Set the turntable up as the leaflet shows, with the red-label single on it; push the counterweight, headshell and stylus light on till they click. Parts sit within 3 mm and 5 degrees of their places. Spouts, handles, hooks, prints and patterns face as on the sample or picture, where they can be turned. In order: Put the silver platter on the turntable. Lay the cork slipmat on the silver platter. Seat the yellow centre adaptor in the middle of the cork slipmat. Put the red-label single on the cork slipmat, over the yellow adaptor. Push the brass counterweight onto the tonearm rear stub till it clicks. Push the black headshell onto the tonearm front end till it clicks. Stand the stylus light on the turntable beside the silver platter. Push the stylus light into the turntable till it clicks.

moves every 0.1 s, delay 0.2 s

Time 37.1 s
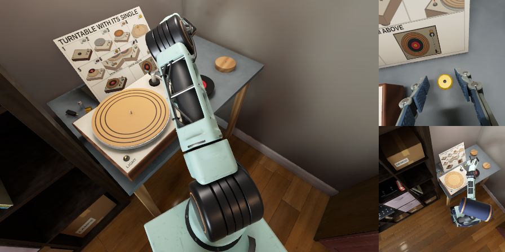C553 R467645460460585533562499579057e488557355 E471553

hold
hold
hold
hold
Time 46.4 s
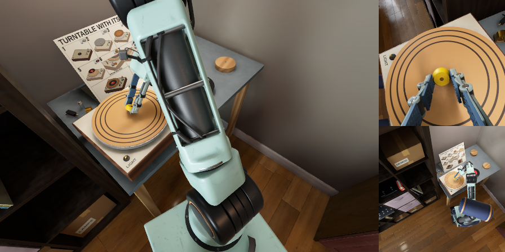C553 R445620368460585466436500576035e483514316 E471553

R497499498511500486500
R497498497512500486500
R497498498512500487500
R497498498511500488500
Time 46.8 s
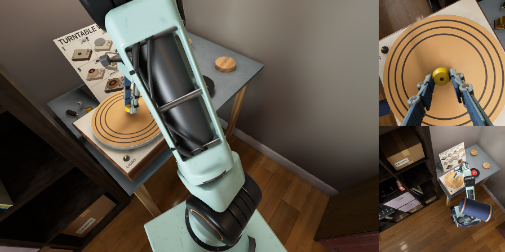C553 R444620367479596482436500577035e480510305 E471553

R497499498510500488500e484500478
R497499498508500490500e481503478
R497499499507500492500e482504481
R499499500505500494500
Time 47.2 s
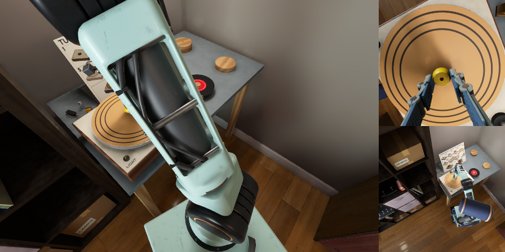C553 R442619366497600498436500577035e474509295 E471553

R499499499503500496500e490503489
R500500499502500498500
R500500499501500498500e493503494
Re495503497
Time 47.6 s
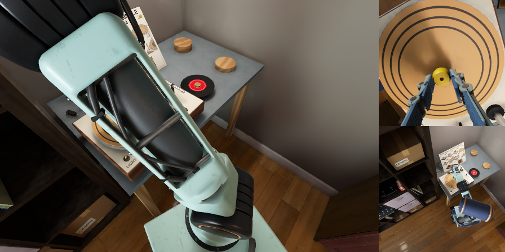C553 R442619366505600505436499577035e470510290 E471553

hold
hold
hold
R500501500
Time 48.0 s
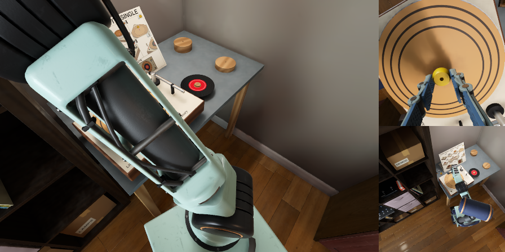C553 R442619366506600505436500577035e468511290 E471553

R500503501e495502498
R500505501e493504497
R499505500e493504497
R500505500e493504497
R500505500e493503497
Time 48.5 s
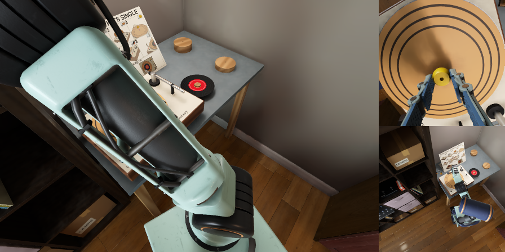C553 R442620366506600505436500577035e466512289 E471553

R500505500e493504497
R500505500e493504497
R500505500e494504497
R500505500e494504497
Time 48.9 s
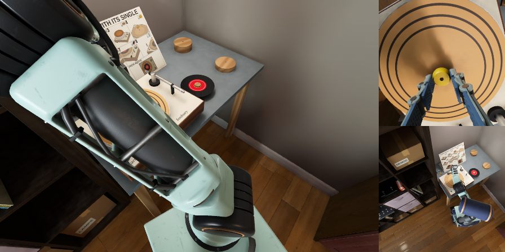C553 R442622366506600505436500577035e463514288 E471553

R500505500e493504497
R500504500e493504497
Re495503497
R500501500
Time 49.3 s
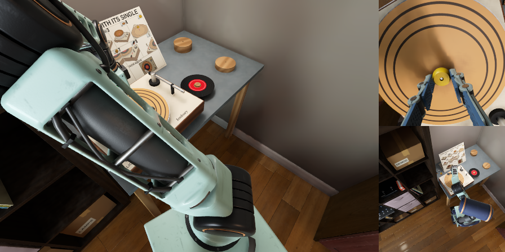C553 R442625366506600505436500577035e460516287 E471553

hold
hold
hold
R500500500501500500514
Re497502497
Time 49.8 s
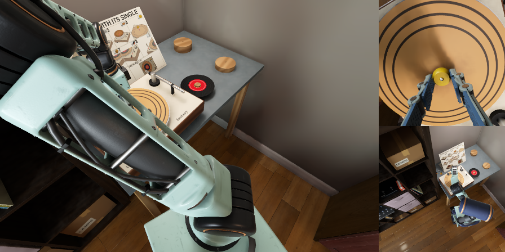C553 R442625366506600505436500577035e459517287 E471553

hold
hold
R500497500
R500492500e498501496
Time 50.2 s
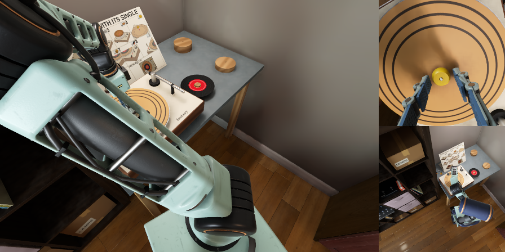C553 R442625366506600506436500577050e458517286 E471553

R500488500e497501494
R500487500e498501494
R501489500e498501495
R500493500e497503496
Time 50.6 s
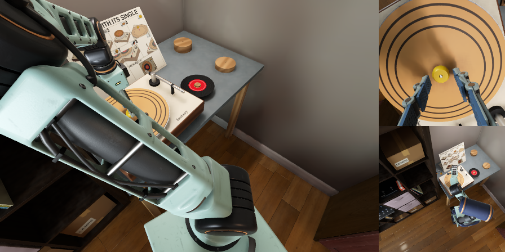C553 R442621366506600506436499577050e458517284 E471553

Re496503498
hold
R500500500
hold
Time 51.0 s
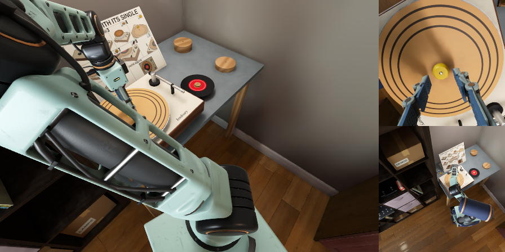C553 R442619366506600506436500577050e457518282 E471553

hold
R502497501501498501491
R506495502502496502500
R513493505504493504500e513490494
R519492507506490506500e518486491
R525492509507487507500
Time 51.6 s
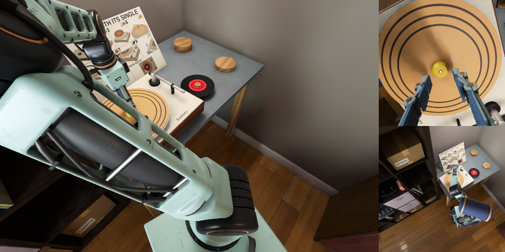C553 R444618367504600508433497574040e460515281 E471553

R528493510508486508500
R530494511508486509500
R531495511507487510500
R532496512506487510500
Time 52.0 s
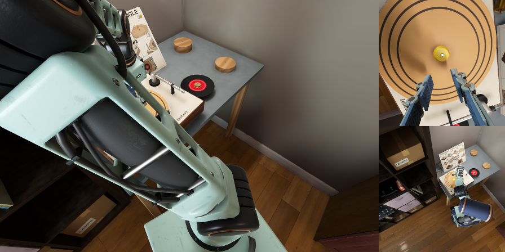C553 R455614371490598519421480558041e477505281 E471553

R532497513506487511500
R534498513506488512500
R536498514506490513500
R539499515506491514500
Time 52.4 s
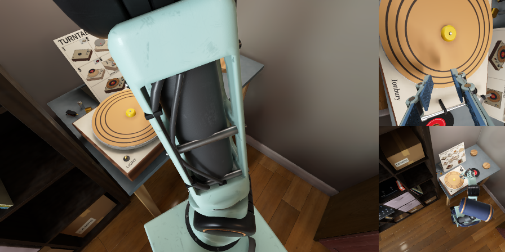C553 R468613376469592525417461540041e497500287 E471553

R542501517506492515500
R544504519507495517500e490517551
R544506520507499517500e496523560
R544508520506502517500
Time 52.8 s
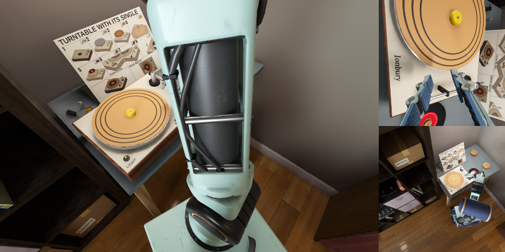C553 R486612383447580528424440525041e497503303 E471553

R542510519506505516500
R539514517506508515500
R535516517506510515500
R530518516506511513500
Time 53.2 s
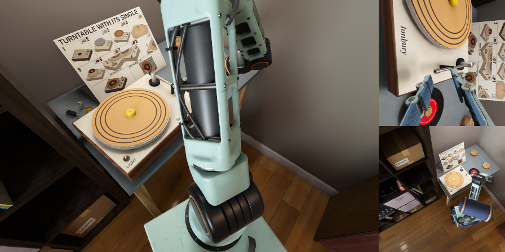C553 R504616391430561537442421521041e504515328 E471553

R527520515506513512500
R523522513506514511500
R520524512506514511500
R514525511506514510500
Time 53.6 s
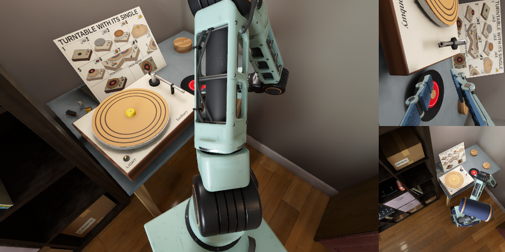C553 R517624398428542555463409522041e517529342 E471553

R511527510507514509500
R508526509507514508500
R505525508506514507500
R503522505505512506500
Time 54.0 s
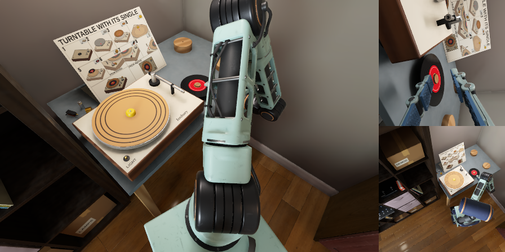C553 R523635403436525572482403517041e527543351 E471553

R502518504505510504500
R501513503504507503500
R500509502502505502500e510511502
R499505501501503502500
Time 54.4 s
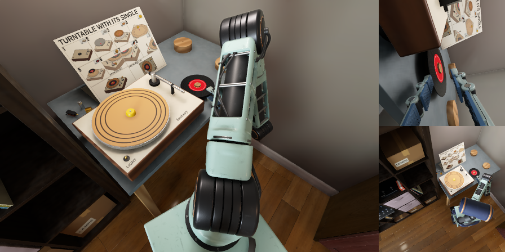C553 R525644405448514584492401511041e531554356 E471553

R499503500501502501500
hold
hold
hold
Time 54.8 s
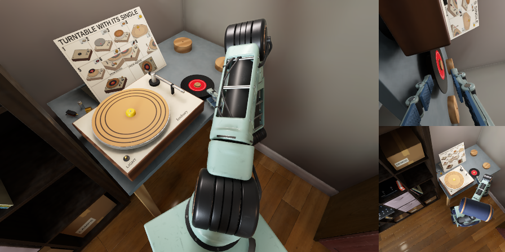C553 R525646406451511587495401509041e534556356 E471553

R497500506
R494501512
R492501515
R492502514
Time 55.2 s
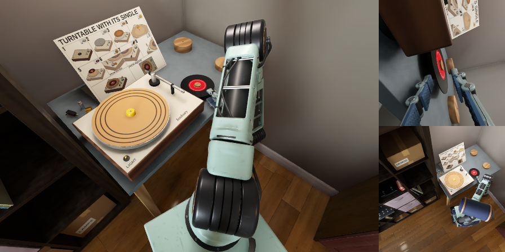C553 R524646408451511587495401509041e533556356 E471553

R495501509
R497501505
R498500502
hold
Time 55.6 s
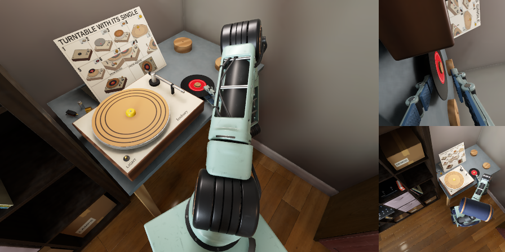C553 R521647413451511587495401509041e531556357 E471553

hold
R500500500500500500460
hold
hold
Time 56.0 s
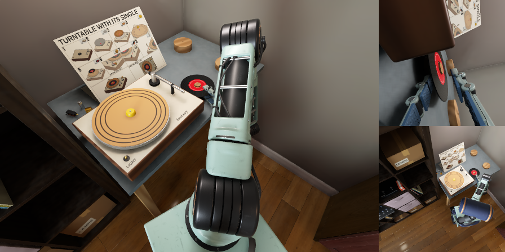C553 R521647413451511587495401509040e531556357 E471553

hold
hold
hold
hold
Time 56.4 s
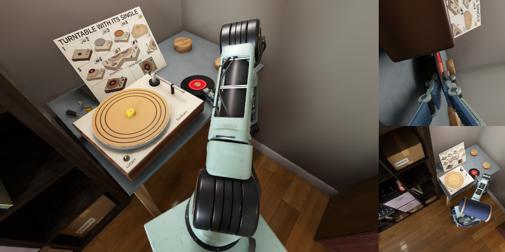C553 R521647413451511587495401509002e531556357 E471553

hold
hold
hold
R501493500501500501500
R500484500503499502500
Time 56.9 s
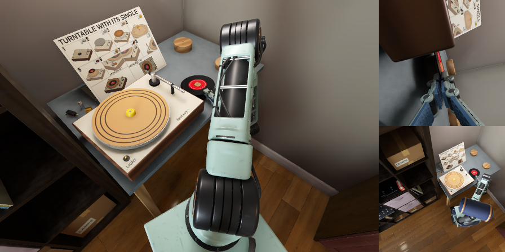C553 R521647413451511587495401510001e531556357 E471553

R499472498502496503500
R496460497501492503500
R491452492499489502500
R484451486498487502500
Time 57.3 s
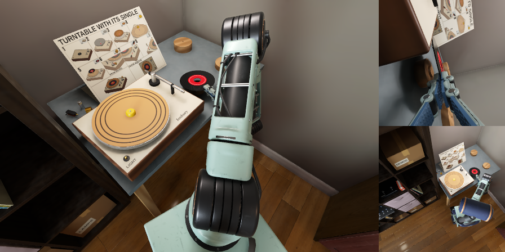C553 R520635412446507584498400507001e530547353 E471553

R476457479499486502500
R469463473499485502500
R463473469499484501500
R459482466500483501500
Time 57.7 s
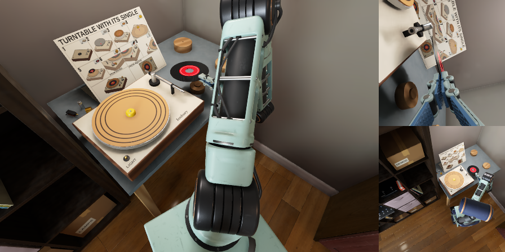C553 R510617403430508571498400510001e526531343 E471553

R456491465501482501500
R454498466501481500500
R454505467501481500500e483503504
R453510467502481499500
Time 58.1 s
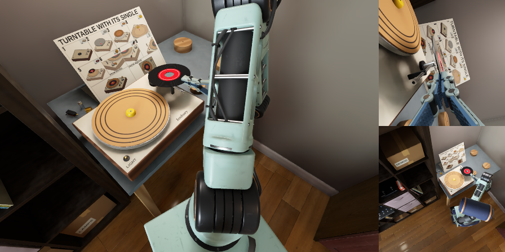C553 R492612389414508551496400509001e520525339 E471553

R457513466502482499500
R463514466502485499500
R470513469502488499500
R476512473501491499500
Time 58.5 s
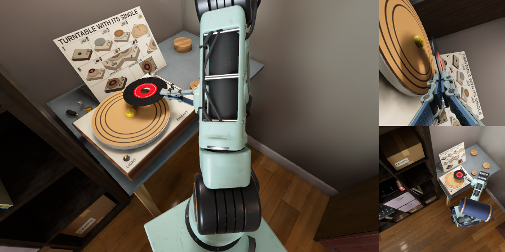C553 R473617374404509527492400504001e513528342 E471553

R483510478501493499500
R488508484501495499500
R494505491
R497503495500498500500
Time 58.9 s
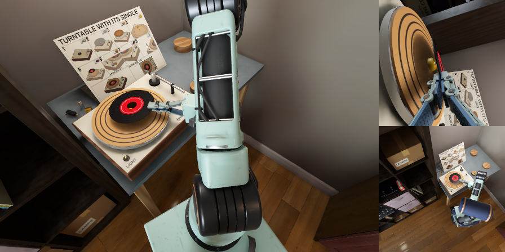C553 R464621364402510517490400502001e510530344 E471553

hold
hold
R500500500
hold
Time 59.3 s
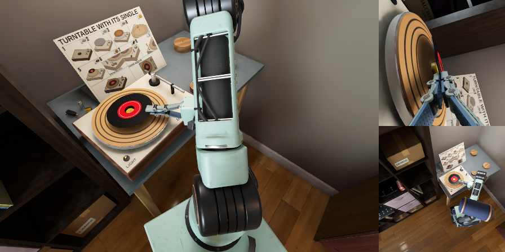C553 R464622363402510515490400501001e509531344 E471553

hold
R500502500
R500504500e497506504
R500505500
R499505500500501500500
R500505500
R500504500500500499500
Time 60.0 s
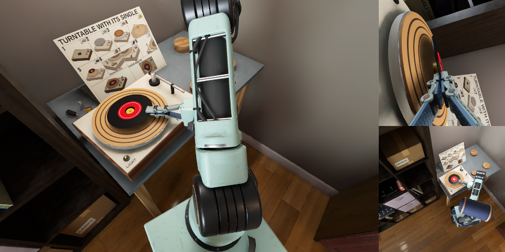C553 R464624363402510515490400501001e508533346 E471553

hold
hold
hold
R500499501500500500510
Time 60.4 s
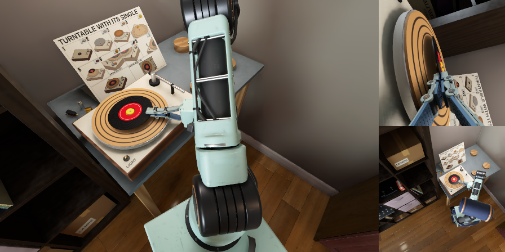C553 R463625363402511516489401501001e508534346 E471553

R500498500500500500508
R500497500500500498500
R501497500499501496500
R502498499499501495500
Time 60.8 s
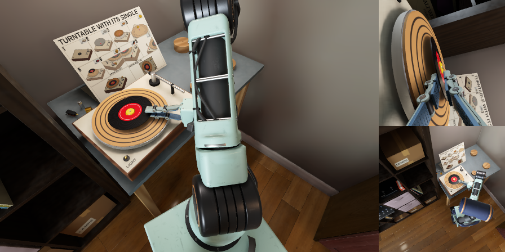C553 R463624363402512516488401501014e508532345 E471553

R504500499499500494500
R505501499499499493500
R509501498498500492500
R516498497499500493500
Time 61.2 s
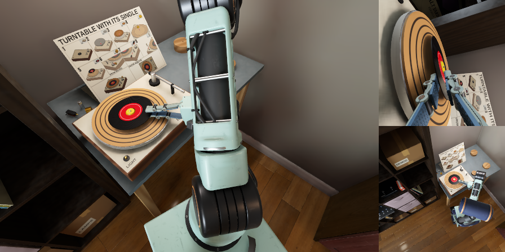C553 R465624363403521516479402503014e507527340 E471553

R521496497499500495500
R520494498
R515492498
R510494498
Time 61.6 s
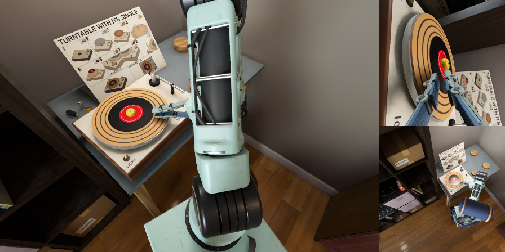C553 R473622362405528516472404505014e509522336 E471553

R505497499
R502499500
hold
hold
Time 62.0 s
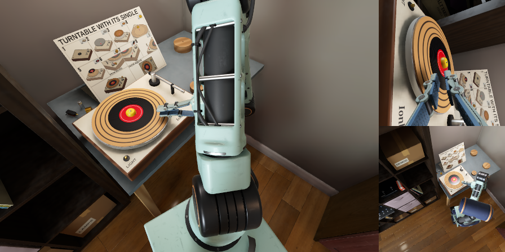C553 R475621361405528515472404505014e510521335 E471553

hold
R501497505500500499500
R501493512498501498500
R492489520496503496500
R480487526493505494500
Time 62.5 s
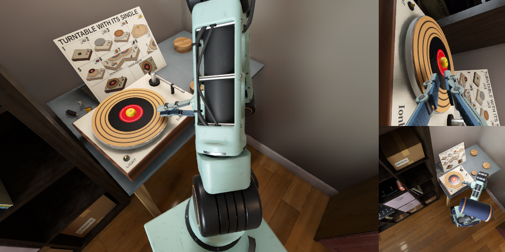C553 R476620363406529515471404505014e510519333 E471553

R466486524491507491500
R457487518489508490537
R452489510489509489500
R450491506488510489500
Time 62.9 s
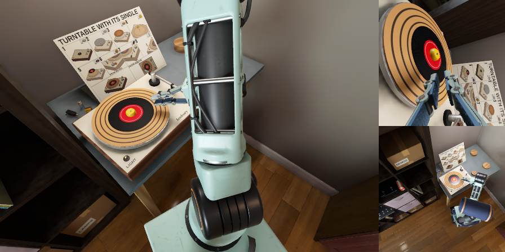C553 R465614373410541518463409519014e502510319 E471553

R451493502488509489500
R451495503488509489500
R453497505489509489500
R453499508488509489500
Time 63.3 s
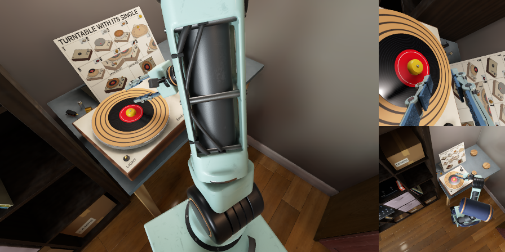C553 R444611375421558520452422540051e498504303 E471553

R453501511488509489500
R452504513488509489500e466511504
R452506514488509489500e458517507
R453509514488510489500
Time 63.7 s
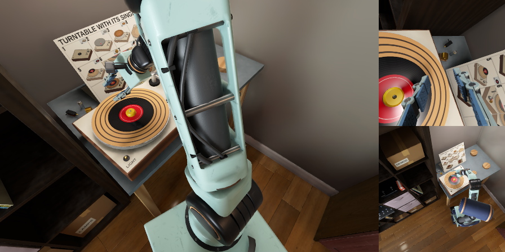C553 R423611379435574517447440559051e487506302 E471553

R454513515488510490500
R455517514488509490500
R458523513489509490500
R461528512489509490500
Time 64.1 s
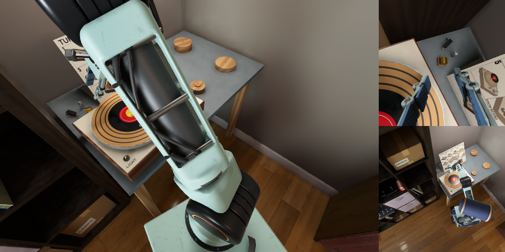C553 R403615386450586509447462576051e466519308 E471553

R467533510489509490500
R475535509490509491500
R483534506492507493500
R490529503493506495500
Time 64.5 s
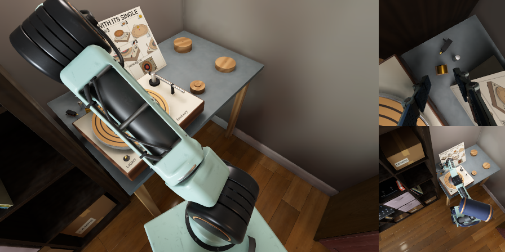C553 R388628390466594498453485587051e450542319 E471553

R495522502495504496500
R497516501496503497500
R499509501498502499500
R500505500499501500500
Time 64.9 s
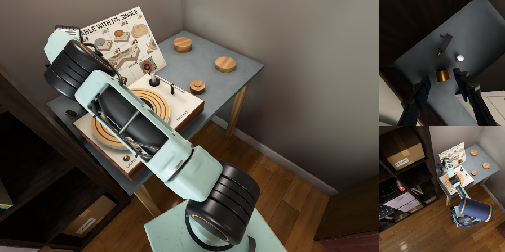C553 R384640392474596491459498591051e447556326 E471553

R499502500
R499501500500500500500
hold
hold
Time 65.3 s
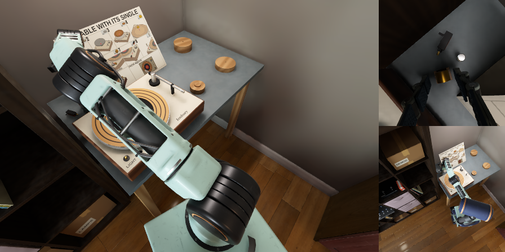C553 R383642392475596490461500592051e447558327 E471553

R500505500
R500511500
R500515500
R500515499
R501512499
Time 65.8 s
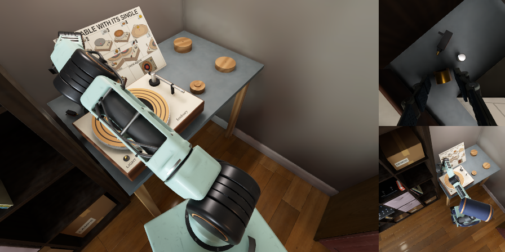C553 R383645392475596490461500592051e447560327 E471553

R500507500
hold
hold
R500499500500500500468
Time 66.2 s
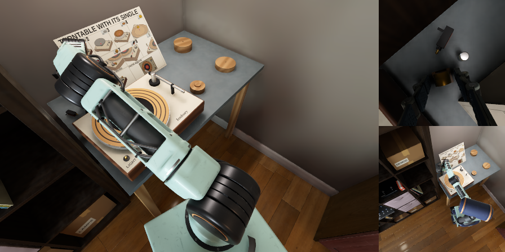C553 R383650392475596490461500592051e446561327 E471553

hold
hold
hold
hold
